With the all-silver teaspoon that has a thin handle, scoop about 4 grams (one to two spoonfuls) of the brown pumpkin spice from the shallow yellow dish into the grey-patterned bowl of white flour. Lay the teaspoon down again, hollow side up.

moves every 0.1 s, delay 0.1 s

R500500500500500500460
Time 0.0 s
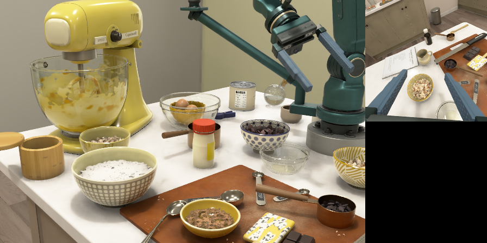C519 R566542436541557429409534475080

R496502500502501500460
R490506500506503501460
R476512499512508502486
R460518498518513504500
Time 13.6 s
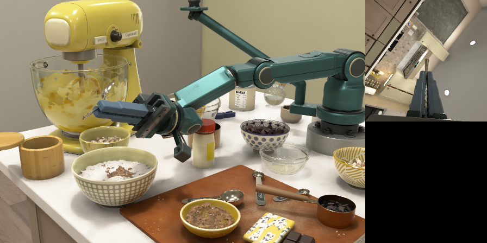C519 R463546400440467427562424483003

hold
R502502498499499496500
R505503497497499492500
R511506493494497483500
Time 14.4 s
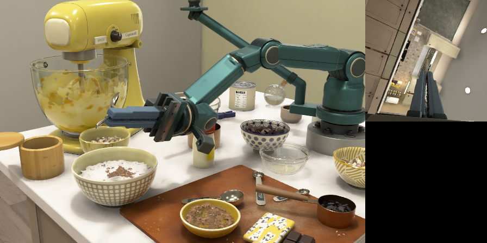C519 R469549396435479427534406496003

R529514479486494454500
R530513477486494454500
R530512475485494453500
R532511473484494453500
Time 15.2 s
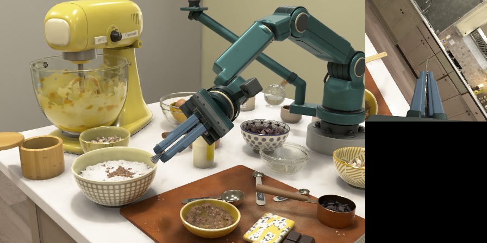C519 R490557379447518417433431527003

R529513478478489463500
R525514483477488468500
R523514487477487472500
R519514491478488478500
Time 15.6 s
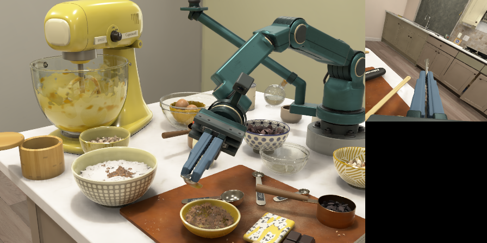C519 R500561371466513407408473530003

R516513495481489483500
R512510497485492488500
R507507499490494492500
R504504500
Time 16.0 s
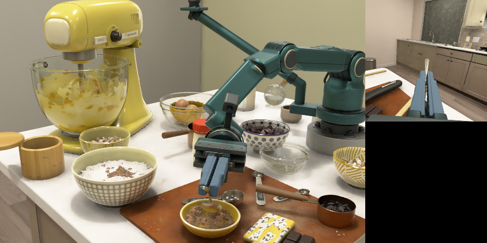C519 R505565369479498402402497521003

hold
R500500500499500500500
hold
hold
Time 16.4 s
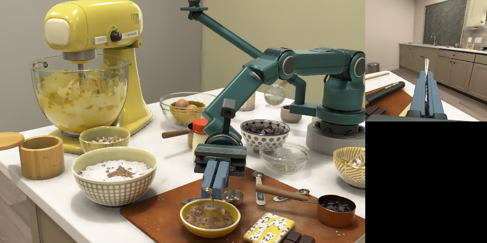C519 R506566369481495402402500519003

hold
R500504500
R500508500
R500514501
R501518502
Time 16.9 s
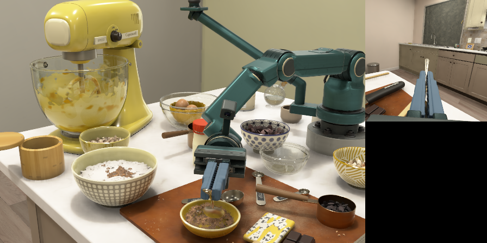C519 R506567369481495402402500519003

R501519505502500500500
R502517508505500499500
R502516508512500498500
R502515507517500497500
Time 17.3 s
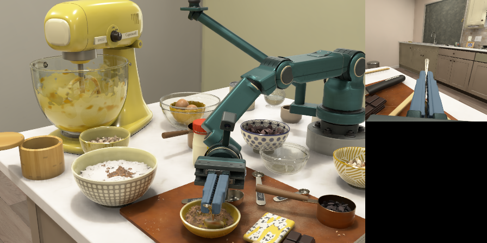C519 R506573371481497402402500519003

R501515505521500496500
R501515503522500495500
R501515502523500495500
R500515502523500496500
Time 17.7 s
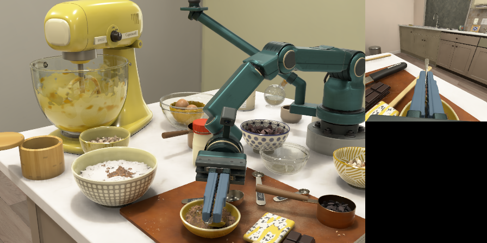C519 R507578373481519404402500519003

R500515501522500496500
R499514499522500496500
R499510498521501495500
R497504498519501496500
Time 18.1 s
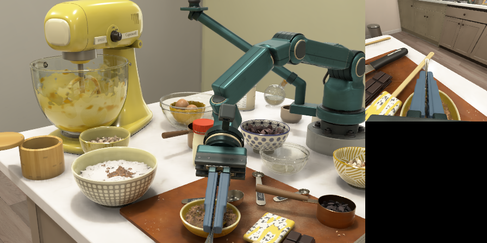C519 R507583373484545412402500518003

R496492498515502497500
R497482498510502498500
R498478498505502498500
R499481498
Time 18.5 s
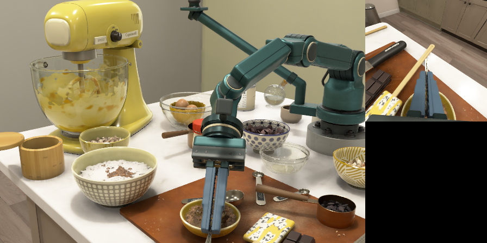C519 R506582372485561422402501520003

R499488499
hold
hold
hold
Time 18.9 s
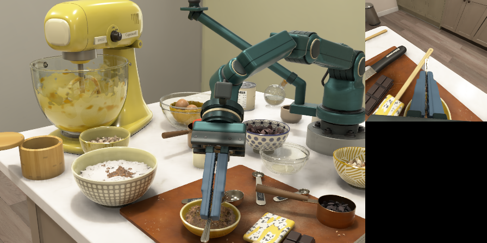C519 R506577372485562423402502521003

hold
hold
hold
R499500500
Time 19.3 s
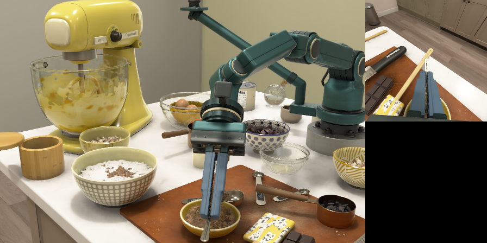C519 R506577372485562423402502521003

R494498504500503500500
R487496510500507500500
R474491521500514500500
R462487531500519501500
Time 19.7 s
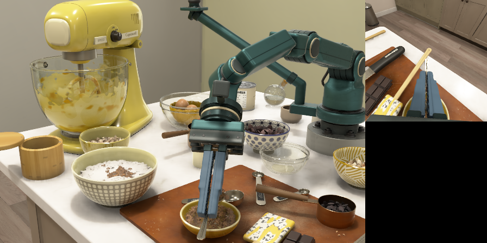C519 R504576373483562424403502524003

R452483538500522502500
R447481541501520504500
R446481539502515507500
R447481533503509511500
